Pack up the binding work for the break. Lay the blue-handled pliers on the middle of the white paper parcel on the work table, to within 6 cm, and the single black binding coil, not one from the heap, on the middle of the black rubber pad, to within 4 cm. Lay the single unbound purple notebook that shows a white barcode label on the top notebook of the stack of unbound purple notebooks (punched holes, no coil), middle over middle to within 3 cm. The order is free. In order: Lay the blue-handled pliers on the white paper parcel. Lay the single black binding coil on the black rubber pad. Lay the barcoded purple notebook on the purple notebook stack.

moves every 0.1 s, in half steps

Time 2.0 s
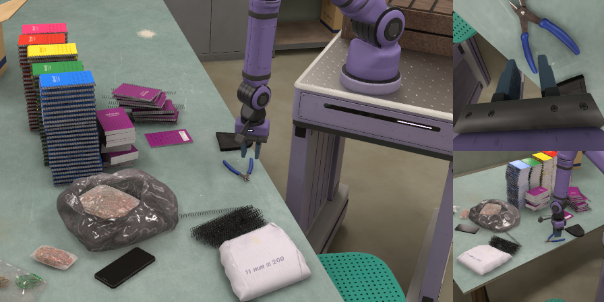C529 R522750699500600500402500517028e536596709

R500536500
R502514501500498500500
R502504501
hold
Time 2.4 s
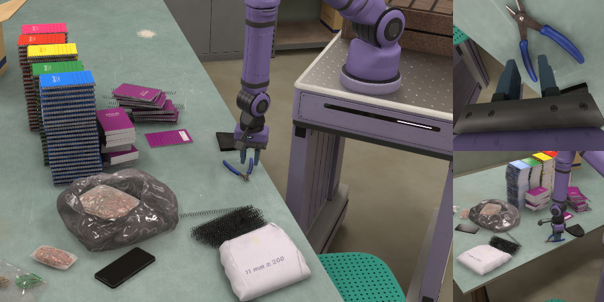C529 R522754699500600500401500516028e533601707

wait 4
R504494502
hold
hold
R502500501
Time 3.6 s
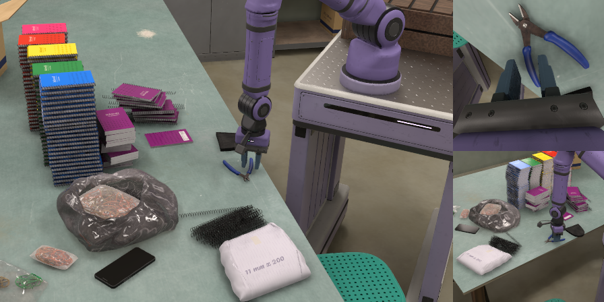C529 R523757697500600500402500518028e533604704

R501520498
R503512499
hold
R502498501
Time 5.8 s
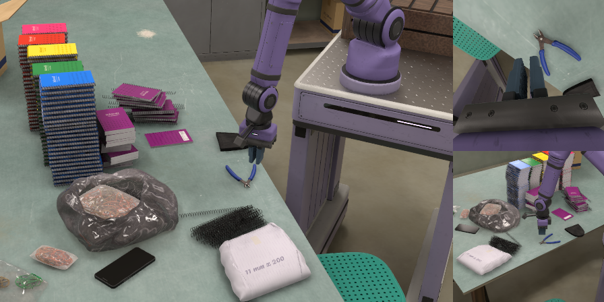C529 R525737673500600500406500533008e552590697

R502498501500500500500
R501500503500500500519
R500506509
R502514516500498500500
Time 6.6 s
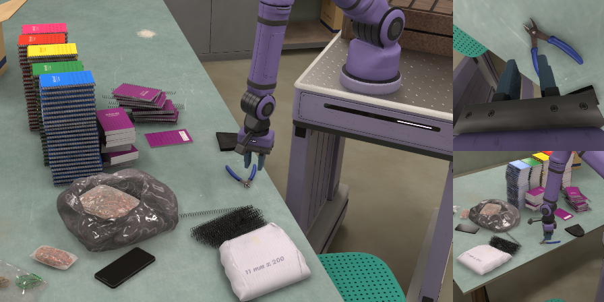C529 R524749684500600500403500526027e543597698

R498538539499492502500
R500524526
R501510513
R503500503500500500500
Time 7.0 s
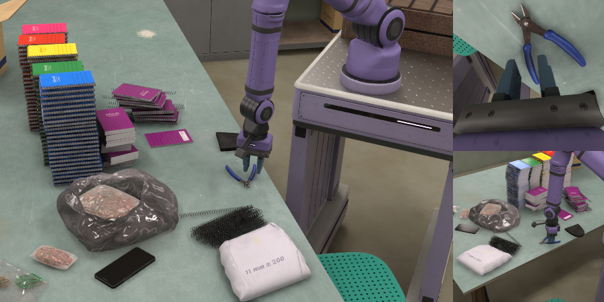C529 R524754688500600500403500524027e538602699

R502498501
hold
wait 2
R502506501500504500500
R502518501500506500500
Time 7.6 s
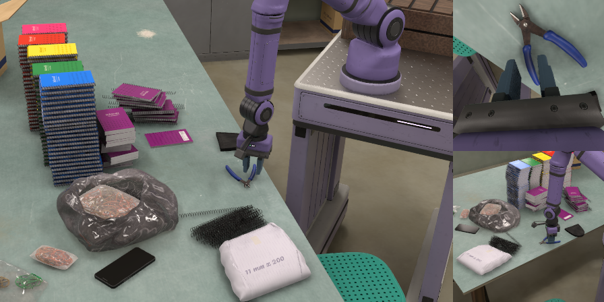C529 R524756688500600500403500526027e538602699

R502524501500504500500
R502520501
R502516501
R502508501
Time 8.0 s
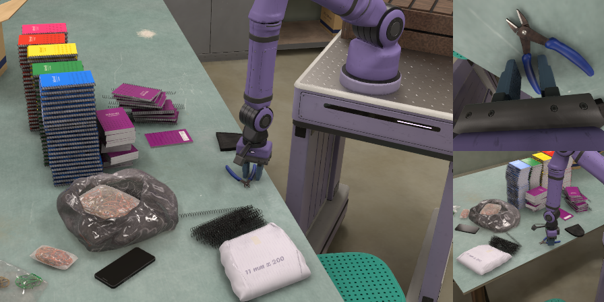C529 R524760688500600500404500527027e536607697

R502502501
hold
R502498501500500500482
hold
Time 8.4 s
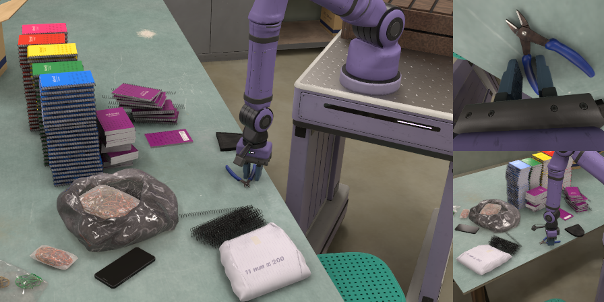C529 R524760688500600500404500527013e536607697

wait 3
R502498501500500500497
hold
hold
R502488501
R502474501
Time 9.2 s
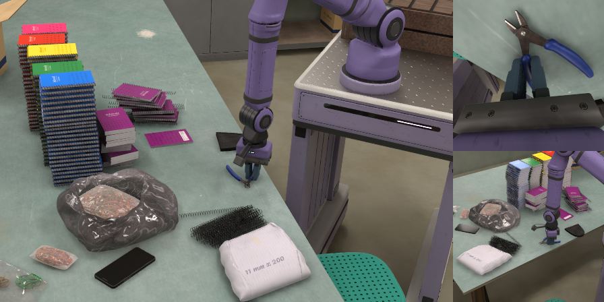C529 R524760688500600500404500527011e536607697

R502450496
R503430488500502500500
R505420467500506500500
R507424444500510500500
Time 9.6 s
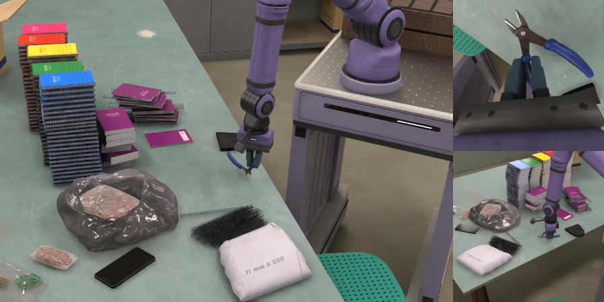C529 R524746685500600500404500529011e543595700

R509442419500516500500
R511464404500520500500
R512482398499522502500
R511492396499522502500
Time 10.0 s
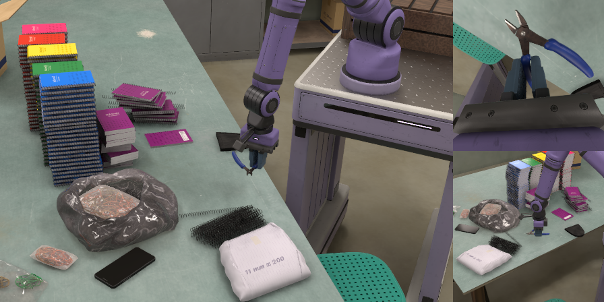C529 R526738665500600500409500542011e555591692

R511498394500522500500
R512500396500524500500
R512498398499524502500
R512498396499522502500
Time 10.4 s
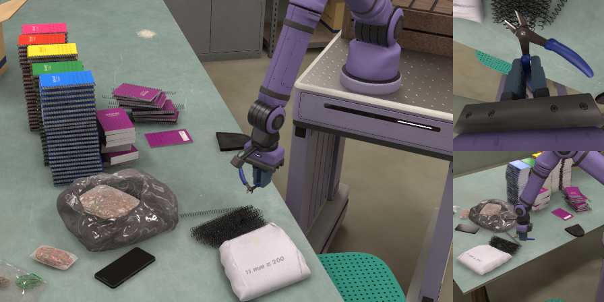C529 R528738641500600500418500557011e565597679

R511496394500522500500
R512498396500524500500
R511498396499524502500
R512498398499522502500
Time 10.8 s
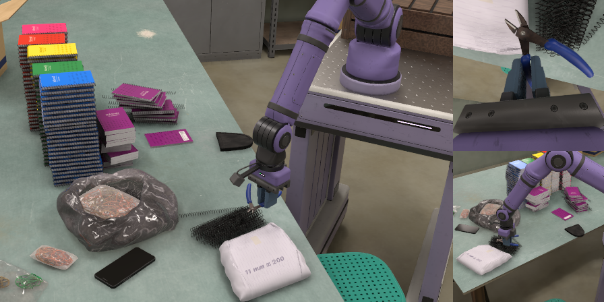C529 R531738618500600500430500571011e573607668

R511498396499522502500
R512500398498520499500
R511508400498516499500
R508518406499512502500
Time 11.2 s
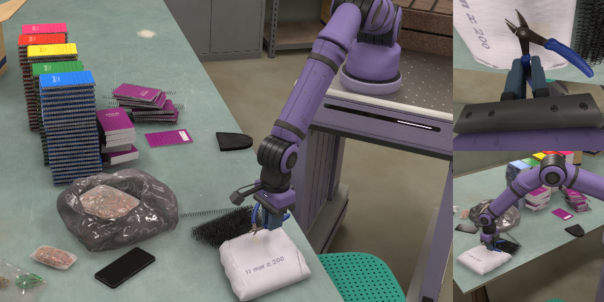C529 R533738594501600500441500581011e579620659

R510532428499508502500
R506540457
R502534481
R502524496
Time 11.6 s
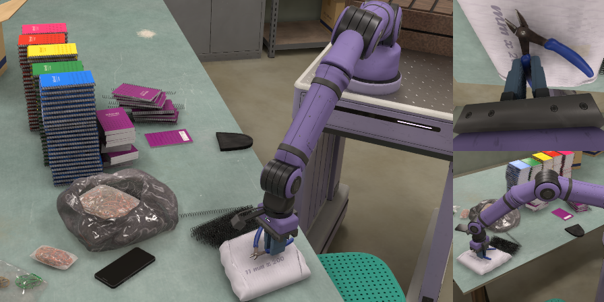C529 R534746583500600500445500583011e580634654

R499512502
R501508503
hold
hold
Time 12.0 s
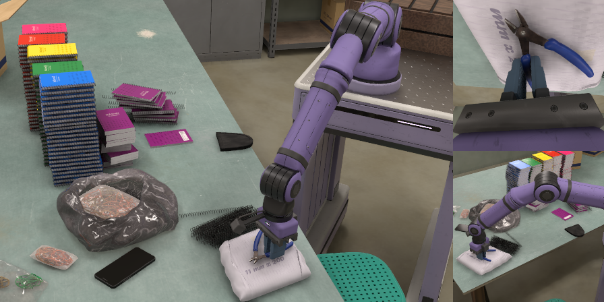C529 R534748583500600500444500583011e579636653

R501500503500500500516
hold
R501498503
hold
hold
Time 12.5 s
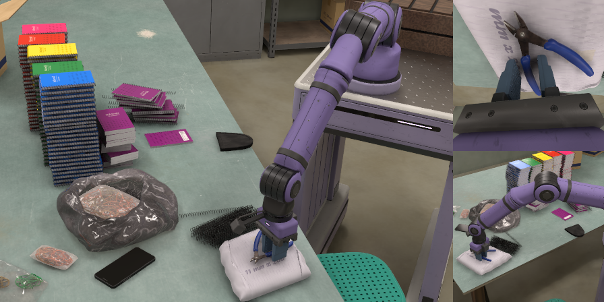C529 R534748583500600500444500583027e579636653

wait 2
R501486503
R498474505
R487462520
R473456541500502500500e495452517
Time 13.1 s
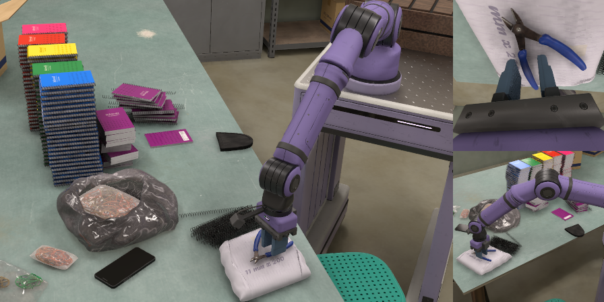C529 R533744585500600500444500583027e579631655

R459462565500506500500
R446476583500512500504
R442488588500514500500
R442494588500516500500
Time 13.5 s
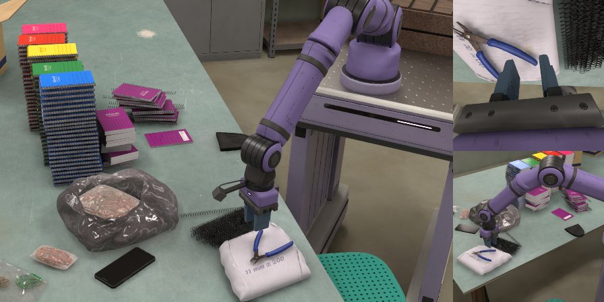C529 R522738601500600500451500587031e573620661

R441498590500516500500
R442498588500516500500
R442500588500518500500
R442504588500518500500
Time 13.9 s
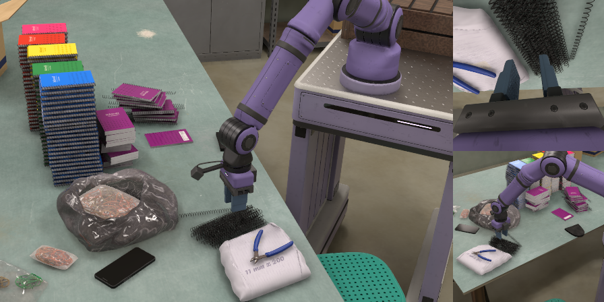C529 R509739621500600499463501593031e564614668

R445518587502514501500
R451532577502512501500
R466546553500508500500
R479554534
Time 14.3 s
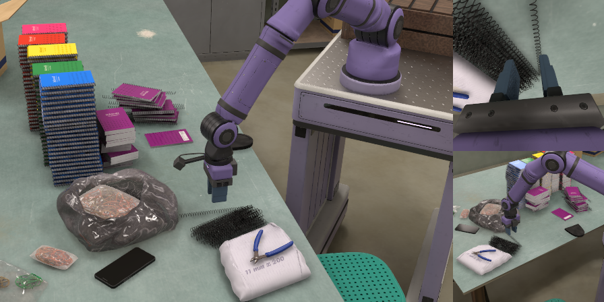C529 R498746637500600500471500596031e554616673

R493542512
R500528504
hold
R502502501
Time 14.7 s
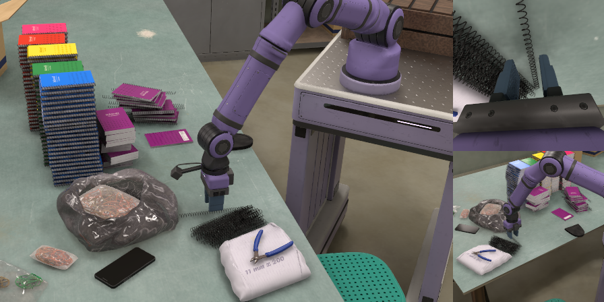C529 R497753639500600500471500596031e551621673

hold
R502498501
R501498503
R498506504
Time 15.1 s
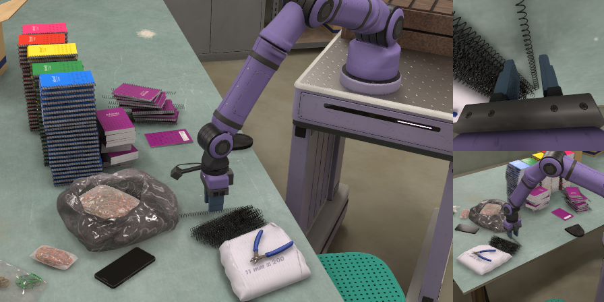C529 R497754639500600500471500596031e551621673

R497518503500502500500
R497524501
R499524502
R501518503
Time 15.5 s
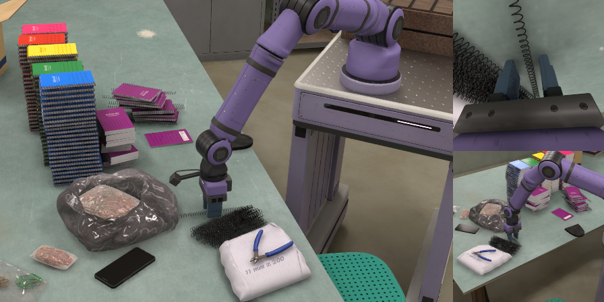C529 R496759639500600500472500596031e550626672

R502510501
R502502501
hold
R501498503500500500478
hold
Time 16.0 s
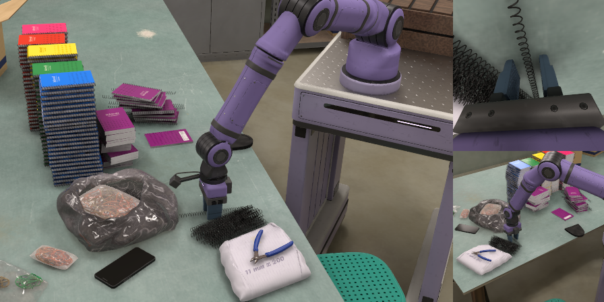C529 R496760639500600500472500596031e549627672

R502498501
R502498501
R502498501500500500497
hold
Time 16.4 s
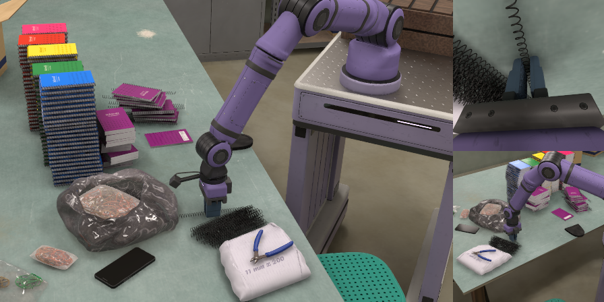C529 R496760639500600500472500596009e549627672

R502498501500500500495
hold
hold
R504488502
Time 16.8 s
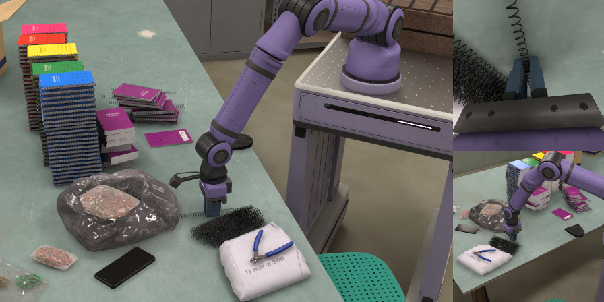C529 R496760639500600500472500596008e549627672

R505476502
R505476504
hold
R502498501
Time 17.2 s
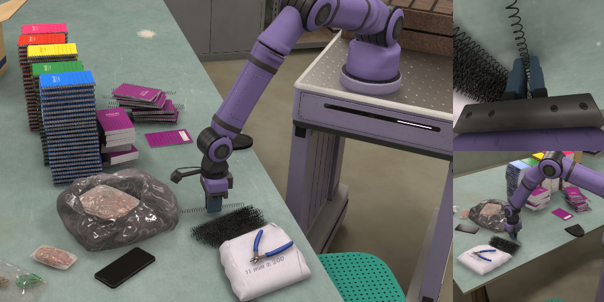C529 R496757639500600500472500596008e550624673

R502496501500500500508
R504488502
R505478502
R510458511500500500508
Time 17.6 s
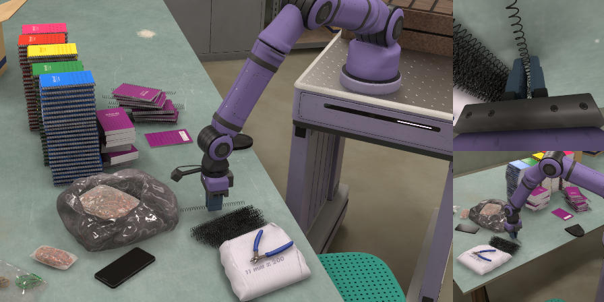C529 R497755639500600500472500596009e551622673

R516438524
R518434549
R519448576
R518466595
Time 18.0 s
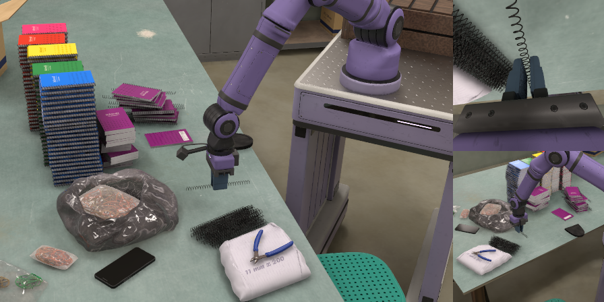C529 R500743650500600500472500596009e553608680

R516484603
R514496604500498500500
R512500603
R514504604500498500500
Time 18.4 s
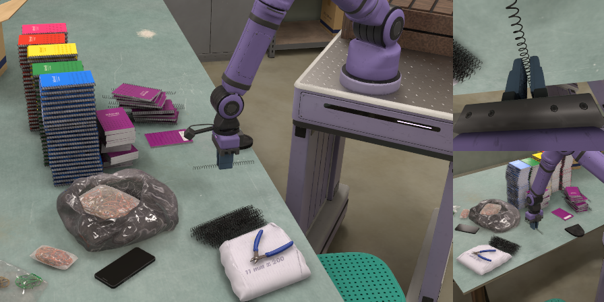C529 R503741670500600500471500596009e547599692

R514504604
R513502606
R513502606500498500500
R513504606
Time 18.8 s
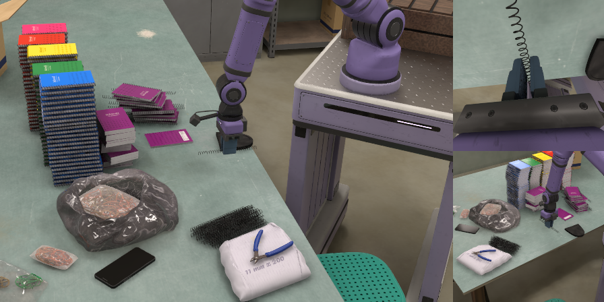C529 R506743696500600500470500595009e539594706

R512504603500498500500
R512502603
R512504601
R512514601500498500500
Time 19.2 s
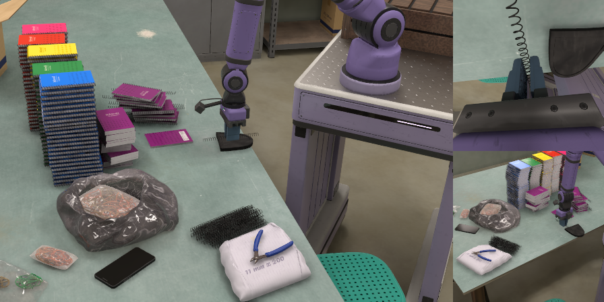C529 R508744719500600500469500595009e530592724

R513524600
R509536578
R507544549
R504542526
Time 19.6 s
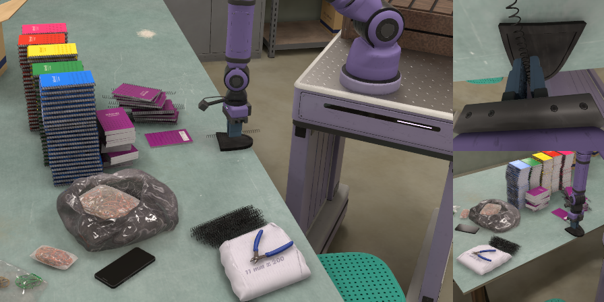C529 R510752736500600500468500595009e521599739

R504530511
R504518502
R502508501
R500502500
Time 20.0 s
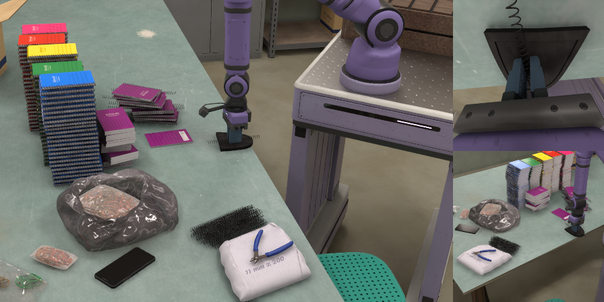C529 R510757737500600500468500595009e518604740

hold
hold
hold
R502498501
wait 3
R502498501500500500521
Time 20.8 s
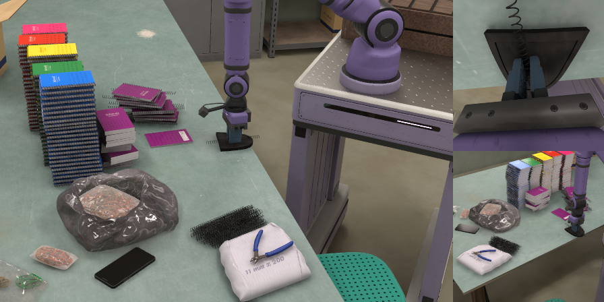C529 R510757737500600500468500595009e518604740

hold
hold
hold
hold
